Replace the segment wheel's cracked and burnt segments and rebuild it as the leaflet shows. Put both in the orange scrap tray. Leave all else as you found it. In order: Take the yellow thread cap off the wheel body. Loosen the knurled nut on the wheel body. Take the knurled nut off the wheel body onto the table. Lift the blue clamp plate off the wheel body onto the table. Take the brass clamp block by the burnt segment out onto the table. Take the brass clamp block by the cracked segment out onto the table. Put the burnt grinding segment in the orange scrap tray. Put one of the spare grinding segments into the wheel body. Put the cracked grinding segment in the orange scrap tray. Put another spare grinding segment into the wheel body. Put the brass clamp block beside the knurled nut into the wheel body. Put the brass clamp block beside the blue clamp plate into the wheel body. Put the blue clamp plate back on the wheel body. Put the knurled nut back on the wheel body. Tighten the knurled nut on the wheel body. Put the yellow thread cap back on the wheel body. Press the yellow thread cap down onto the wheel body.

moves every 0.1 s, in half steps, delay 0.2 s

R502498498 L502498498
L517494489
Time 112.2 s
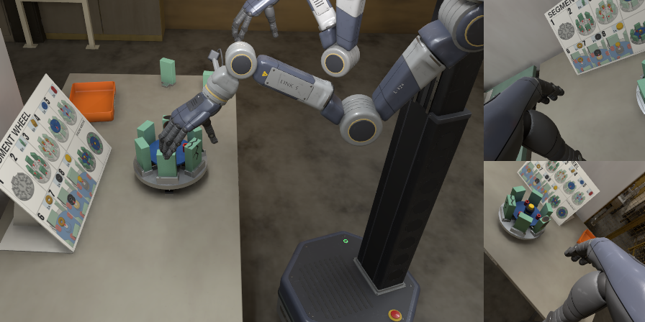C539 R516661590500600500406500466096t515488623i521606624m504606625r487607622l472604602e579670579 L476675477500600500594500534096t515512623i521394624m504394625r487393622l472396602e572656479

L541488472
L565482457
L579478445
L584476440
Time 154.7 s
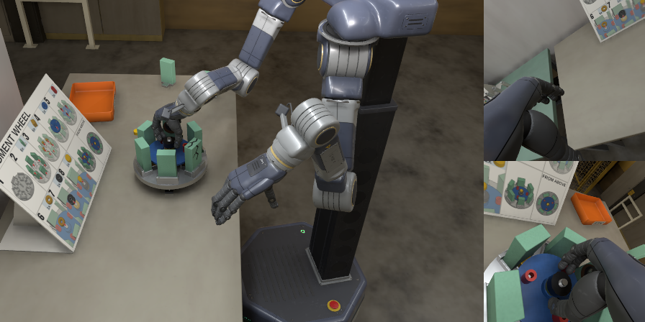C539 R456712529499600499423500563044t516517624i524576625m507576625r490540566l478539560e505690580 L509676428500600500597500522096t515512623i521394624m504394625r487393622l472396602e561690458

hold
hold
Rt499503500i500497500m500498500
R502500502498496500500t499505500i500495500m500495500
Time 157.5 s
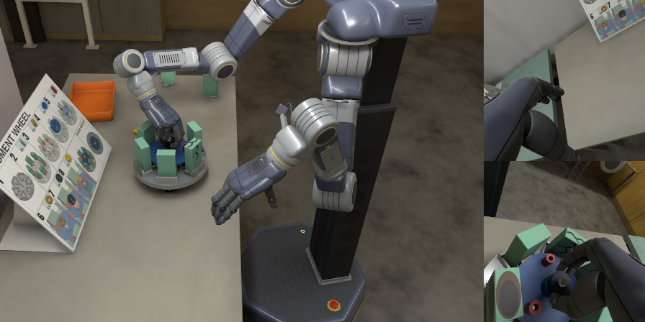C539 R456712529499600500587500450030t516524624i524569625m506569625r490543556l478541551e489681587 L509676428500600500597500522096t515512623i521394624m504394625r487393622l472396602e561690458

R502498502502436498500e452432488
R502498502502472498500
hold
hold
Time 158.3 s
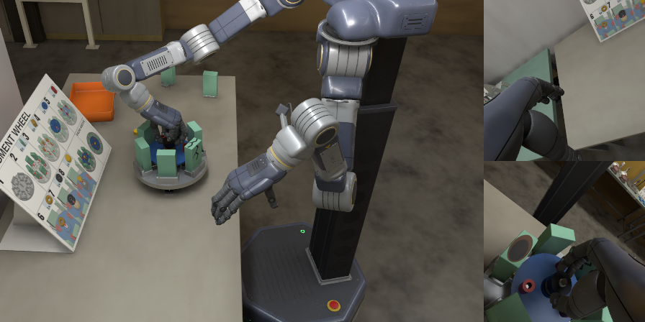C539 R456712529500600500600500505030t516524624i524569625m506569625r490543556l478541551e475665582 L509676428500600500597500522096t515512623i521394624m504394625r487393622l472396602e561690458

R502498500500512500500t500497500i500503500m500503500e496496509
R502498502500532500500t500497500i500503500m500504500
R502500502500556500500t500496500i500505500m500505500r500498502l500499501
R501500504500582500500r500499504l500499503
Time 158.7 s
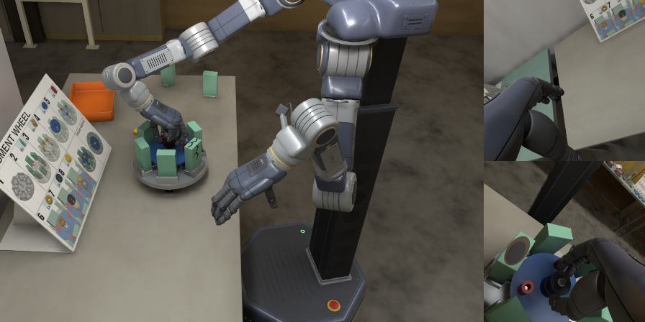C539 R456712528500600500600500496036t516521624i524572625m506572625r490543556l478541551e475664584 L509676428500600500597500522096t515512623i521394624m504394625r487393622l472396602e561690458

R501500504500598500500t499498500r500497504l501498506
R503500505500604500500r500499506e556562561
R503498503500606500500r500500504
R502498500500606500500r500500504l500500503
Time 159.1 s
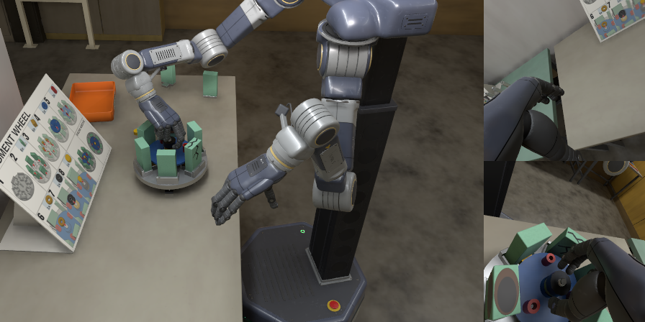C539 R456712529500600501577500437044t515518624i524576625m506576625r490540560l478539555e481674595 L509676428500600500597500522096t515512623i521394624m504394625r487393622l472396602e561690458

R502498500500604500500l500500502e589562515
R502500502500604500500r500500502l500500502
R502500502500606500500
R502498502500606500500r500500501
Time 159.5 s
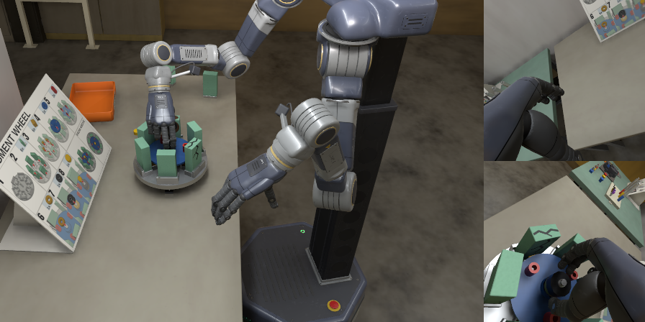C539 R456712529500600500507500400044t515517624i524576625m506576625r490540565l478539559e499688603 L509676428500600500597500522096t515512623i521394624m504394625r487393622l472396602e561690458

R504500501502604500500
R504502501502604500500
R504500501502606500500
R502500500502606500500
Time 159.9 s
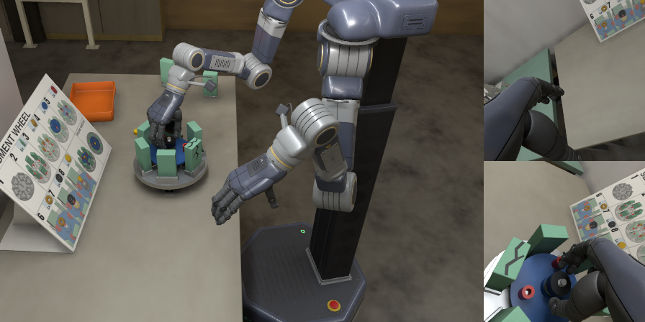C539 R456712529501600500432501427044t515517624i524576625m506576625r490540566l478539559e516696601 L509676428500600500597500522096t515512623i521394624m504394625r487393622l472396602e561690458

R502502500502604500500
R502500500502604500500
R502498500502602500500
R502498498504576501500
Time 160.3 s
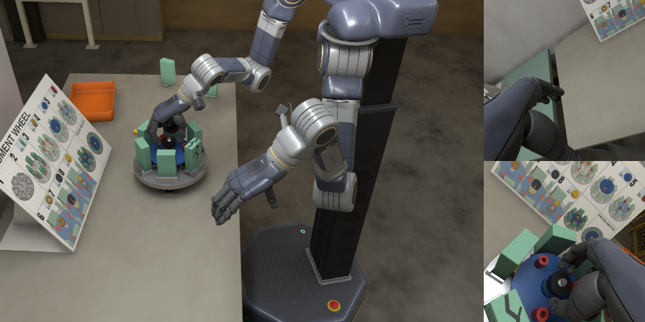C539 R456712529501600498400501499044t515517624i524576625m506576625r490540566l478539559e515696595 L509676428500600500597500522096t515512623i521394624m504394625r487393622l472396602e561690458

R502498498504546501500
R503500503502532498500
R503500503500530498500
R502498500500532500500e499492467
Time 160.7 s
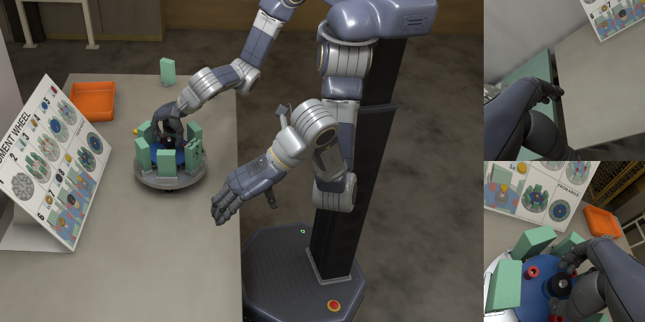C539 R456712529499600499412500548044t515517624i524576625m506576625r490540566l478539559e507692584 L509676428500600500597500522096t515512623i521394624m504394625r487393622l472396602e561690458

R500496500500532500500e529498449
R502500502500526500500e542502450
hold
hold
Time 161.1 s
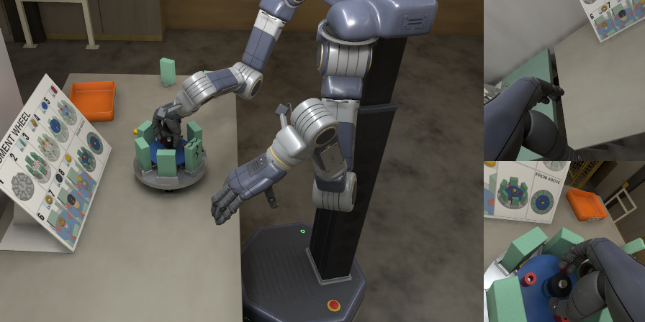C539 R456712528500600499427501568044t515517624i524576625m506576625r490540566l478539559e508690576 L509676428500600500597500522096t515512623i521394624m504394625r487393622l472396602e561690458

R501500504500500500500
hold
Rt500505500i499495500m500495500
R502498500500498500500
